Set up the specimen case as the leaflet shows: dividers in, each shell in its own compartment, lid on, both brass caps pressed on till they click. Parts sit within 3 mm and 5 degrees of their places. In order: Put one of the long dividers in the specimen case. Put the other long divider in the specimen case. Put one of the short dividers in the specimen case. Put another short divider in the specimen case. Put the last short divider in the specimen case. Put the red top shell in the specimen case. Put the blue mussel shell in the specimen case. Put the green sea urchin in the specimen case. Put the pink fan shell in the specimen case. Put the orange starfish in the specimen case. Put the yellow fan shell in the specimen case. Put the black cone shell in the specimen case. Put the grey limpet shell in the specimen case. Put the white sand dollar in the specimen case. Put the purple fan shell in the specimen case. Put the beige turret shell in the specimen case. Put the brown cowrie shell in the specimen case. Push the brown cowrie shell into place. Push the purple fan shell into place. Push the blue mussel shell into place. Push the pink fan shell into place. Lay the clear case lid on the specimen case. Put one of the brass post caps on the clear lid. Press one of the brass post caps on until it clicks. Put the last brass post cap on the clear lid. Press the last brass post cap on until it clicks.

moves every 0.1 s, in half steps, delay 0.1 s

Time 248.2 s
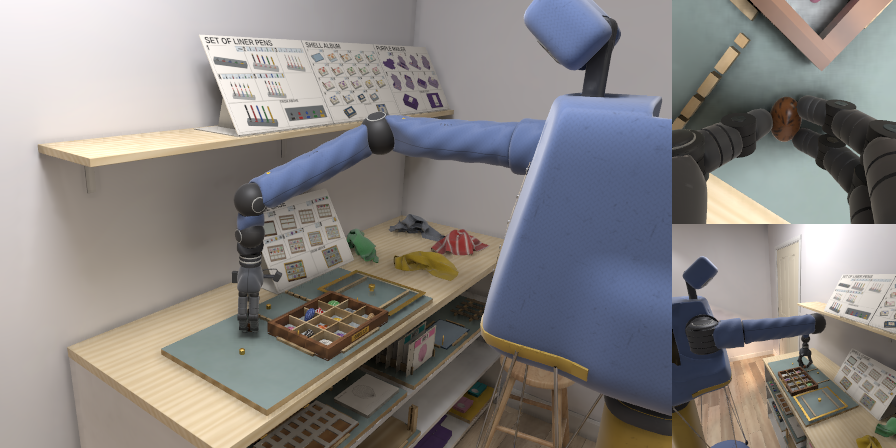C518 R447684593500600500501500400018t500479676i515520678m485519678e533554640

R500462497
R506450497500498500500
R532450498500488500500e519462524
R566462500500478500500
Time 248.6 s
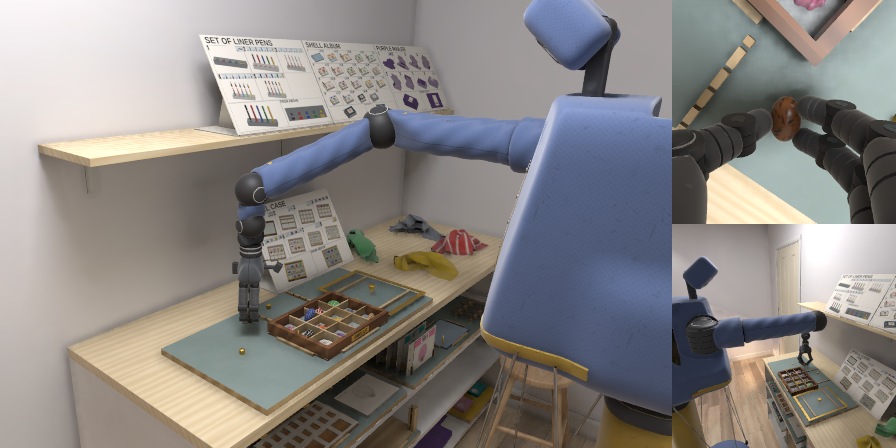C518 R448676593500600500502500400018t500479676i515520678m485519678e535550641

R595478502500468500500
R612492502500460497500
R619498501500458497500
R619498501500458497500e556480551
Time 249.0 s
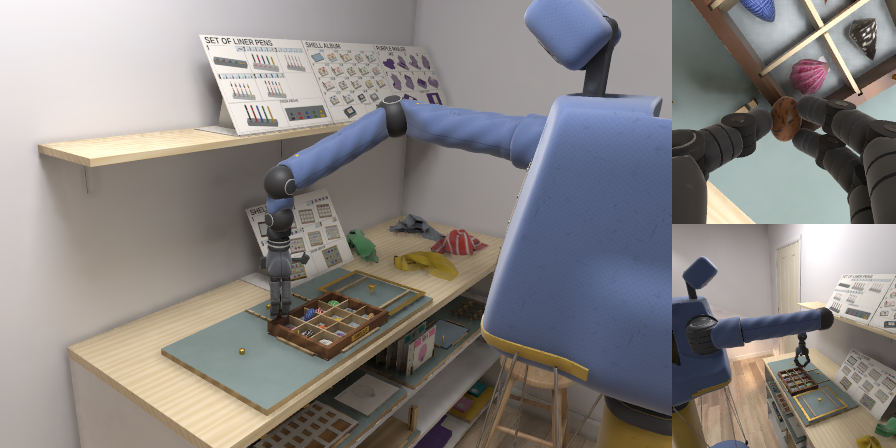C518 R469672593500600500527500404017t500479676i515520678m485519678e545543653

R619498501500458497500
R617498502500458497500
R619498501499458499500
R617498502499458499500e560490541
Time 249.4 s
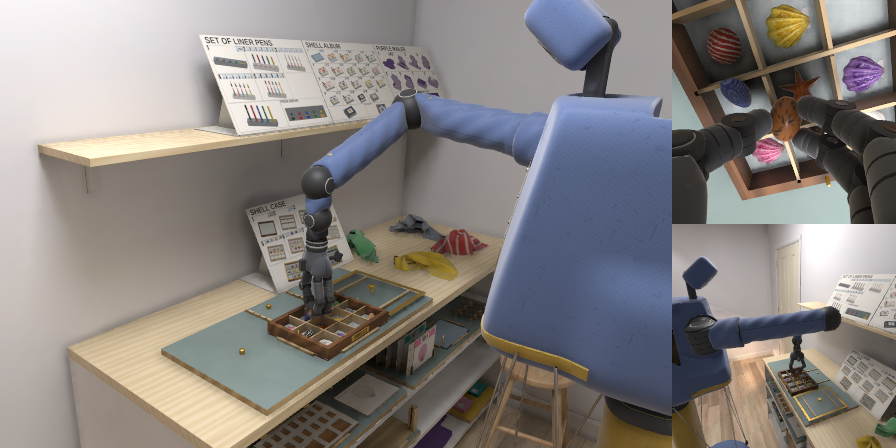C518 R494672594499600500556501417017t500479676i515520678m485519678e558539664

R610498501500462497500e553488534
R598498500500466497500e549494533
R565504499500476497500
R537512499501486499500
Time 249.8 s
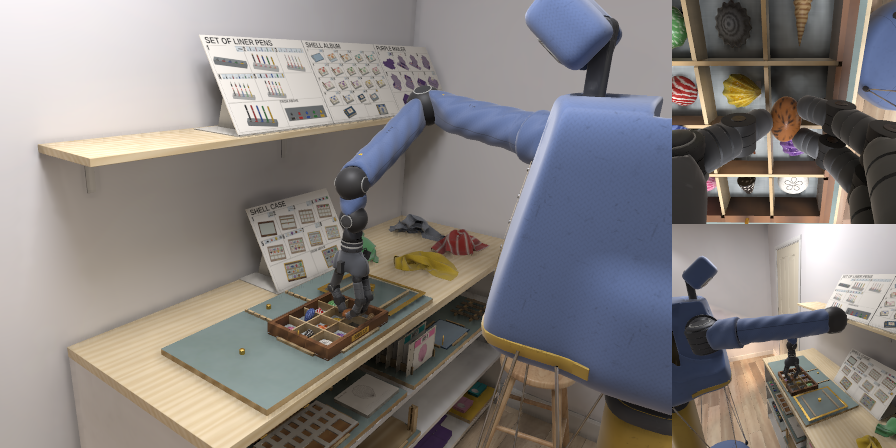C518 R516671595499600500576500435017t500479676i515520678m485519678e570536672

R516510498
hold
R500498497499500499500
hold
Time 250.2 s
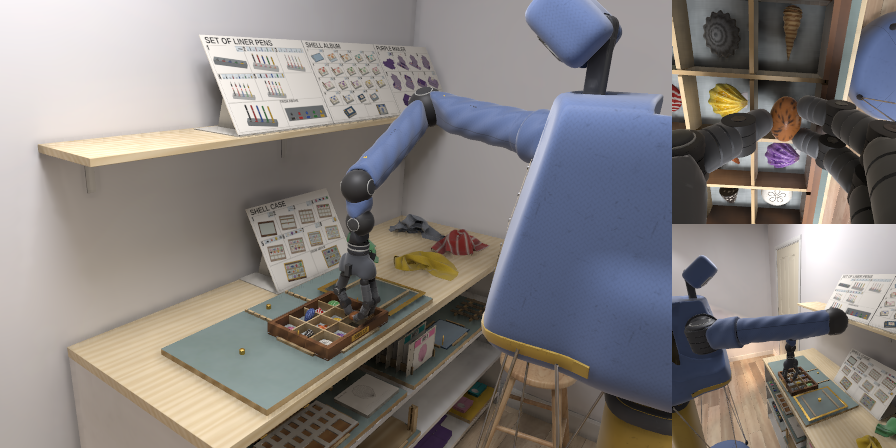C518 R519673595500600500579500438017t500479676i515520678m485519678e571537674

hold
R501506496t500503499
R503514494t500502499i500498500m500496499
R501510496i500499500
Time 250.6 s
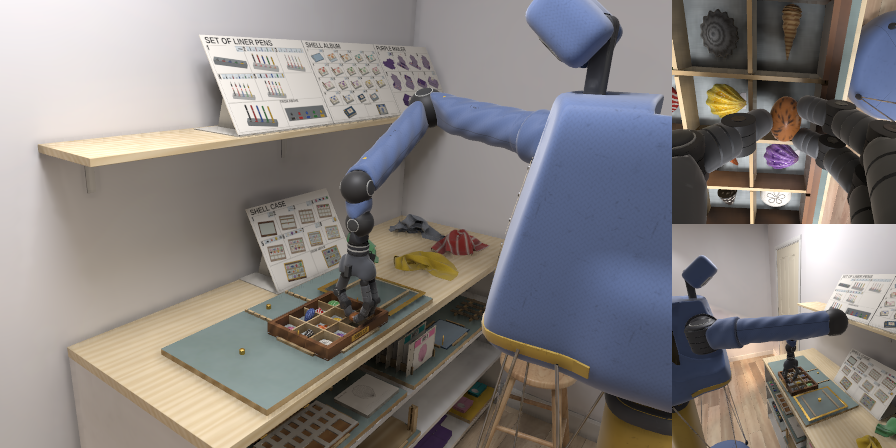C518 R519675595500600500579500438018t500479676i515520678m485518678e572538674

R500502497t500502500m500497499
Rt500502500
hold
Rt500501500m500498500
